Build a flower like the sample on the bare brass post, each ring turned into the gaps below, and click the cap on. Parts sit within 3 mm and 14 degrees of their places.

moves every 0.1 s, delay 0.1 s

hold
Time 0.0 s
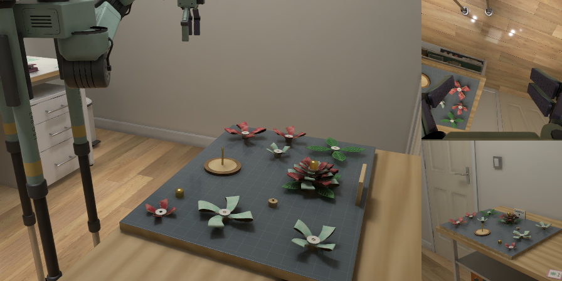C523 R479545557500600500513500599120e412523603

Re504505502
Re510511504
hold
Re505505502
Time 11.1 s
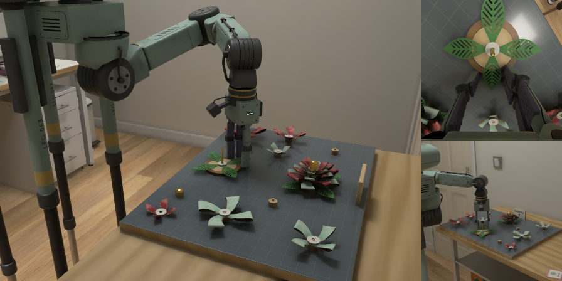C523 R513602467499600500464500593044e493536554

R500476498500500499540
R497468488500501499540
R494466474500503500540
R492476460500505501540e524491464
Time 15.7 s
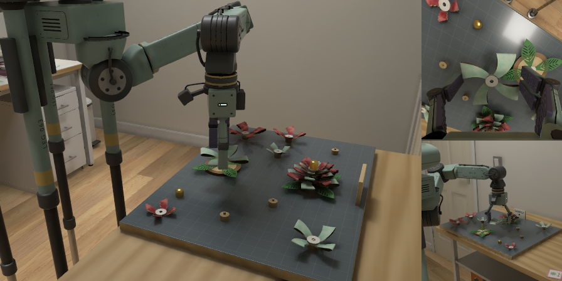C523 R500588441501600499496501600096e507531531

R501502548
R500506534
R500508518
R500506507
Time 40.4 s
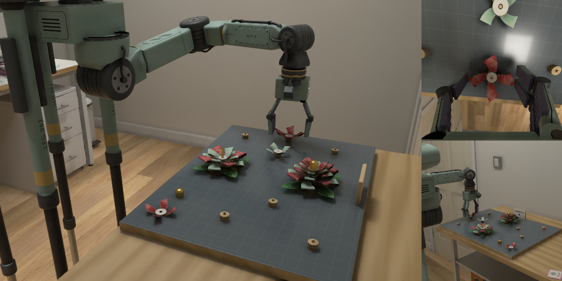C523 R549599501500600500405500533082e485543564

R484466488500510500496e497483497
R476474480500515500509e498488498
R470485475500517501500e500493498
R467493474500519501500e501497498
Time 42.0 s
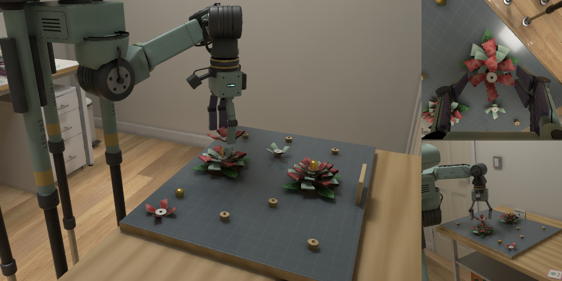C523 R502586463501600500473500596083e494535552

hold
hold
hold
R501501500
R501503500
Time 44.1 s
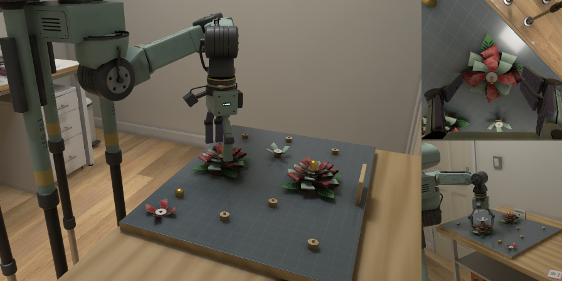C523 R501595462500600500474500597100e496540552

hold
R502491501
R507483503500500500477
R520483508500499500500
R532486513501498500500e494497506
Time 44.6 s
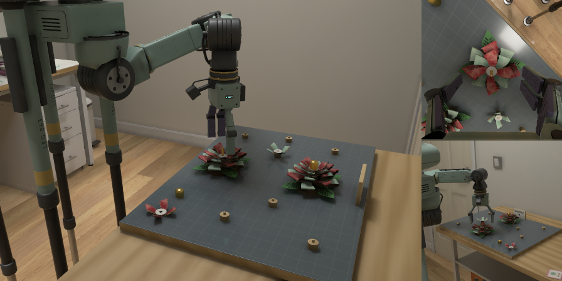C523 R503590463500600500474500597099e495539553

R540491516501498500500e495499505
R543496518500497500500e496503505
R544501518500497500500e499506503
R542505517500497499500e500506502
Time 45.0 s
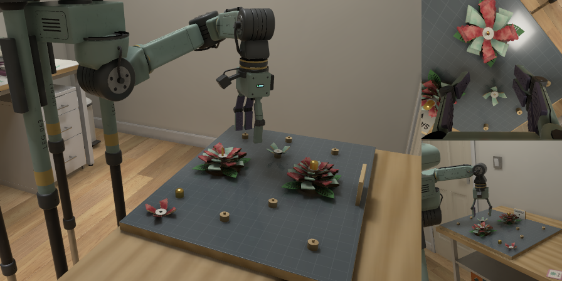C523 R521587470499600500470500595077e493539555

R538512516
R530518513500498499500
R518519507
R506515502
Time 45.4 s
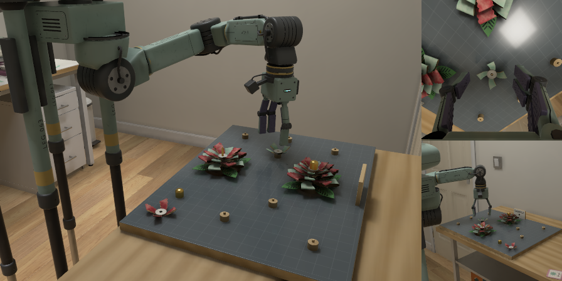C523 R536593477499600500467500594077e494543556

R501508500
hold
hold
R500505500
R500509500
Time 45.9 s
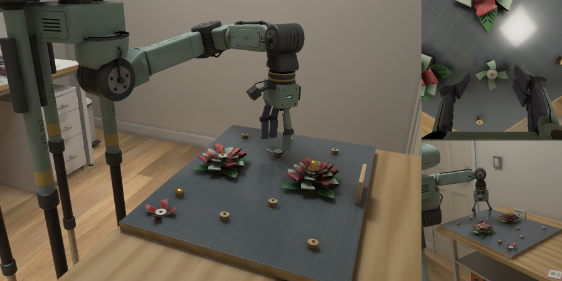C523 R537596477500600500467500594077e494545556

R500509500
R500505500
R500502500
hold
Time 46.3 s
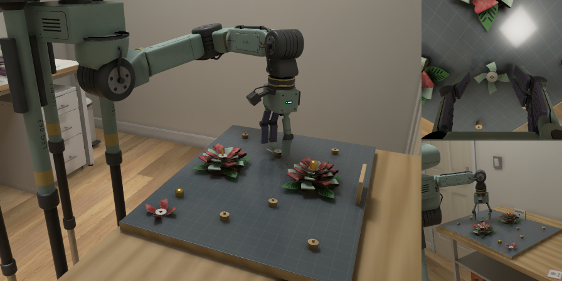C523 R537599477500600500467500594077e494547556

R500500500500499500481
hold
hold
hold
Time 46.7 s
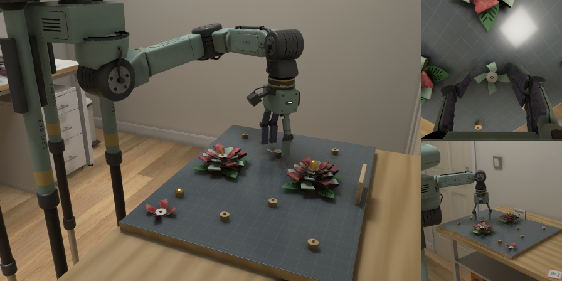C523 R537599477500600500466500594070e494547556

hold
hold
R500501500500500500494
hold
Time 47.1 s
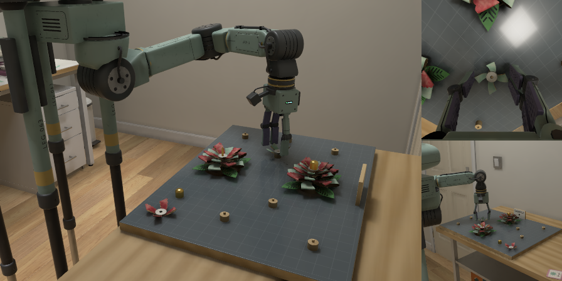C523 R537599477500600500466500594061e494547556

hold
hold
R500501500500500500496
R500501500500500500509
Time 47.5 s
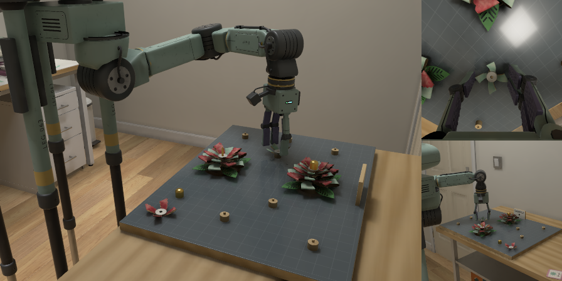C523 R537599477500600500466500594058e494547556

R500501500500500500490
hold
R500501500500501500509
R500500500500501500490
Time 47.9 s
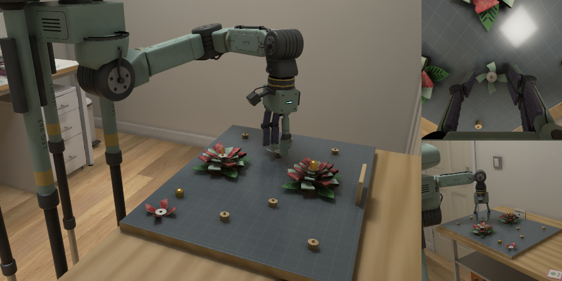C523 R537599477500600500466500594057e494547556

R500495500
R499487499500499500510
R495477498500496500500e498484498
R490471495500492500500e497478497
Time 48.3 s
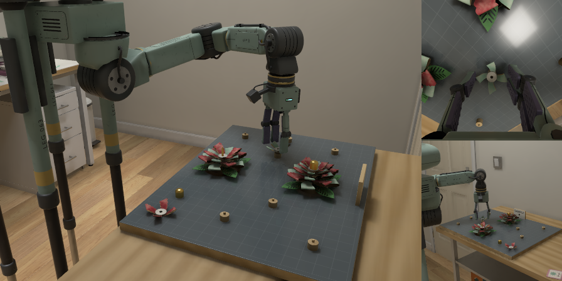C523 R537596477500600500466500594056e494546556

R482474492500488500500
R475482490500485500491
R473490489500483500500
R473495488500483501500
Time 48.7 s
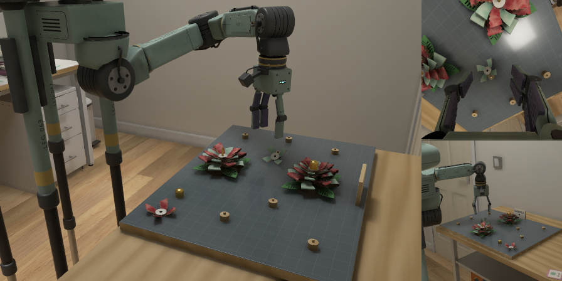C523 R529586474501600500451500587067e493538555

R473498488500483501500
R474499488500484501500
R473500488500483500500e497485496
R472500487500483500500e497484496
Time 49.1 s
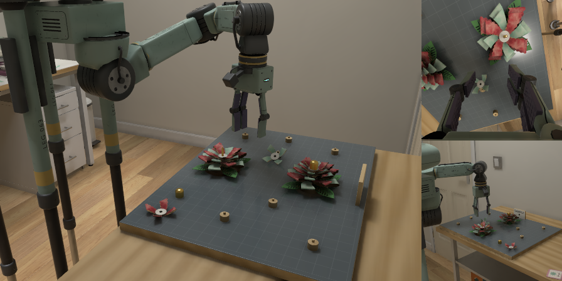C523 R517584468500600500430500571057e492533554

R470501487500484501500e498485494
R470502487499486501500
R479504490499490500500
R489506495500495500500
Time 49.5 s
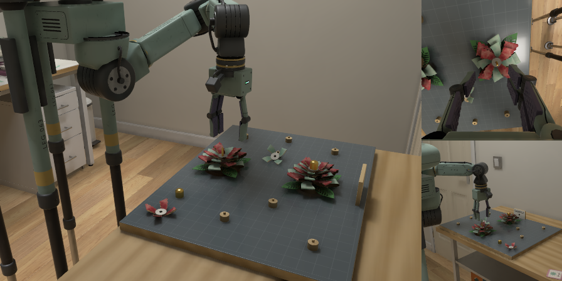C523 R504585463500600500415500553057e491526552

R496505498
hold
hold
hold
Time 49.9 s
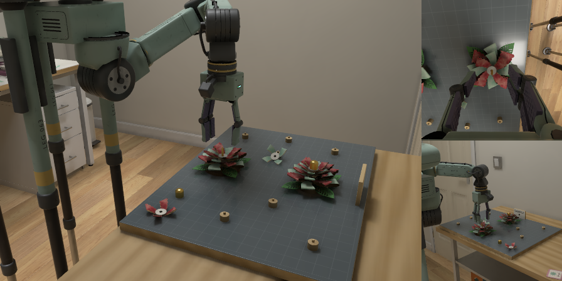C523 R501587461500600500413500549057e491525551

R510500504500499500516
R521500508500497500500
R533500512500492500500
R541500515500487500500
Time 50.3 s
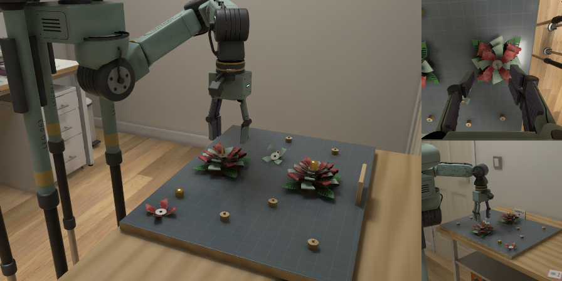C523 R508587464500600500411500545065e491526552

R544501517500484500500
R544503517500482500500e499500501
R542510515500483499500e502502499
R537516513500486499500e504506499
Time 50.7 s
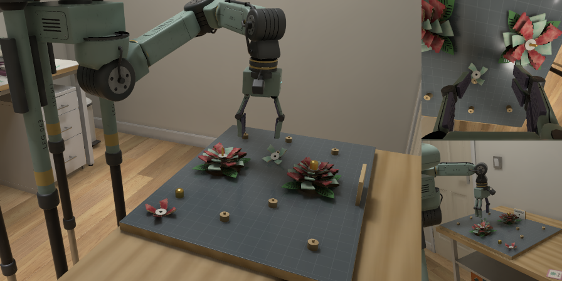C523 R527588471499600500402499522073e490528553

R521518507500491499500
R508516503500496499500
R502509501
R500502500
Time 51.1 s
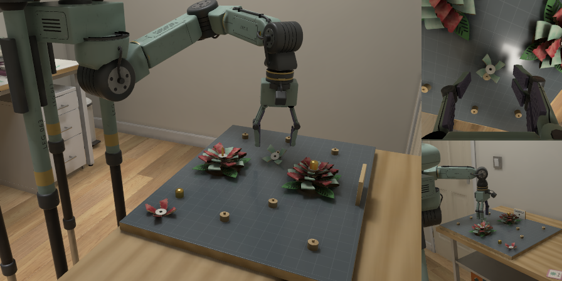C523 R535595474500600500401500511073e492531553

hold
hold
R500506500
R500511500500501500500
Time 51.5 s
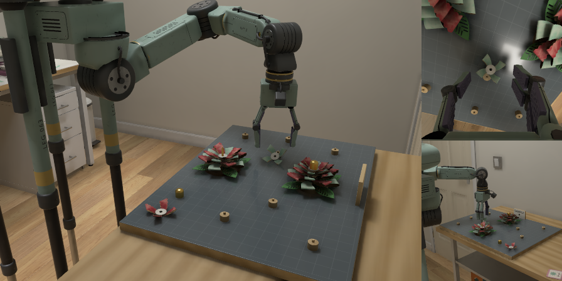C523 R535595474500600500401500511073e492531553

R500514500
R500514500500501500500
R500512500
R500510500
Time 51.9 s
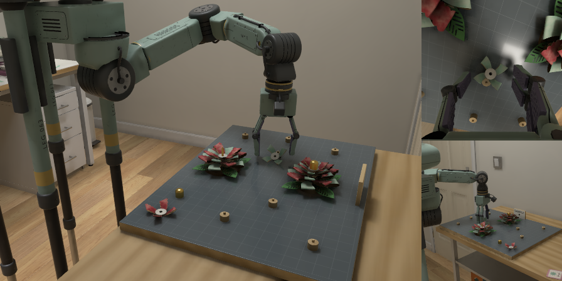C523 R535601474500600500401500512073e493534554

R500507500
R500504500
R500502500
hold
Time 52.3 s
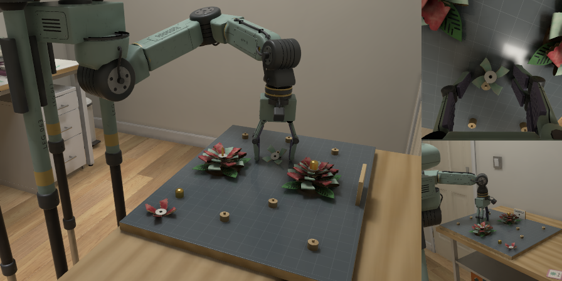C523 R535604474500600500401500512073e493536554

R500500500500500500479
hold
hold
hold
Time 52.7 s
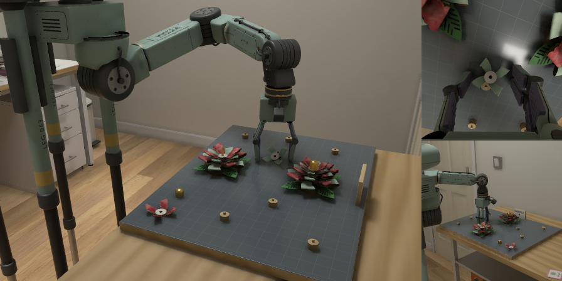C523 R535604474500600500401500512067e493536554

hold
hold
hold
hold
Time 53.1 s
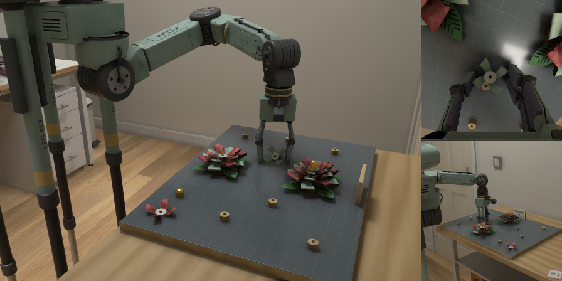C523 R535604474500600500401500512056e493536554

R500501500500500500494
hold
hold
R500500500500500500507
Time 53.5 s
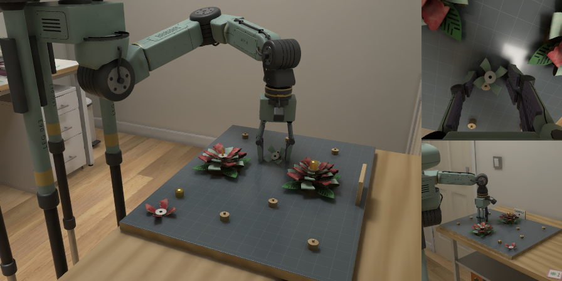C523 R535604474500600500401500513054e493536554

hold
hold
R500498494
R500496487e507494490
R500497482
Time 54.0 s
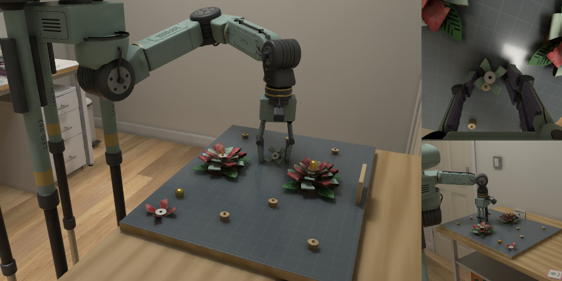C523 R535604473500600500401500512053e494536553

R500500481
R499503486
R500504493500500500524
R500502498
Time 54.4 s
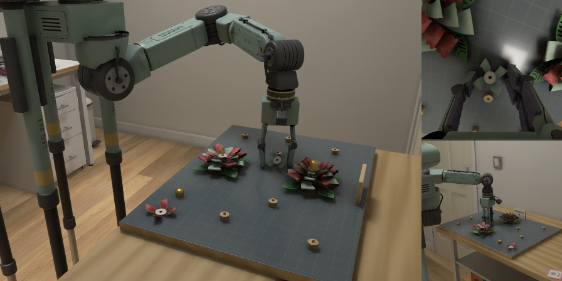C523 R535604466500600500401500512053e498535548

hold
hold
hold
hold
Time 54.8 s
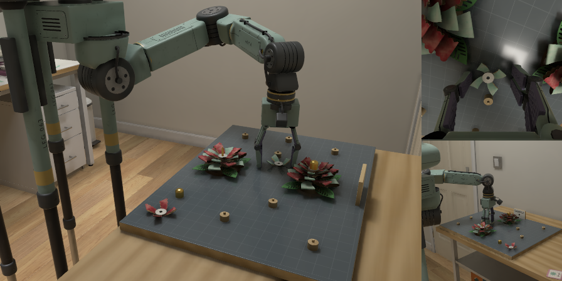C523 R535604465500600500401500512073e498535547

R500499500500499500500
R500495500500496500500
R500491499500491500500
R501490497500486500500
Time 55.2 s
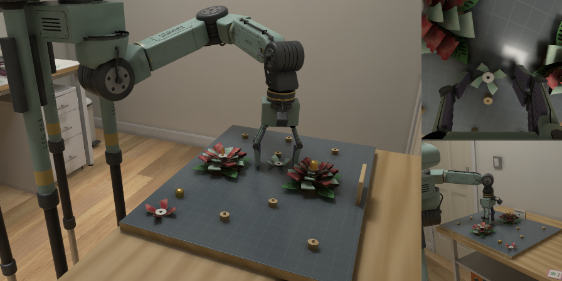C523 R535603465500600500400500510077e498535547

R503492495500485500500
R502495496500490500500
R500499498
hold
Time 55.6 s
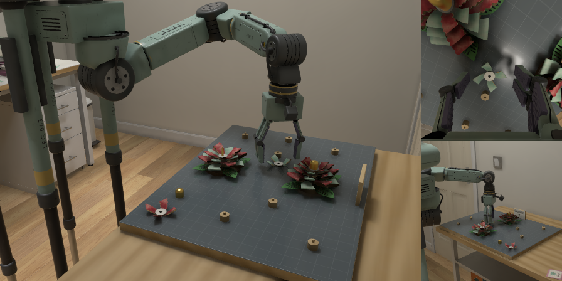C523 R536600463500600500400500491077e499532546

hold
hold
hold
R503501502500493500500e498495499
R504502503500487500500e497489497
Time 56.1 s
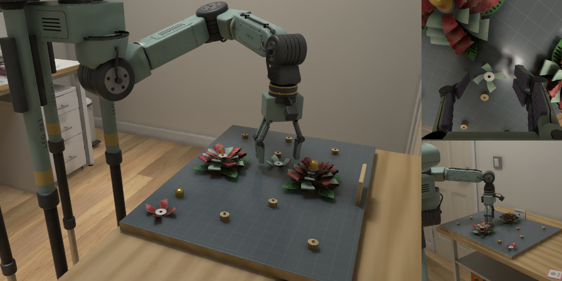C523 R536600463500600500401500489077e499532546

R503504501501488500500e492469490
R502505501500491500500e487452482
R502504502500494499500e490468488
R501503501
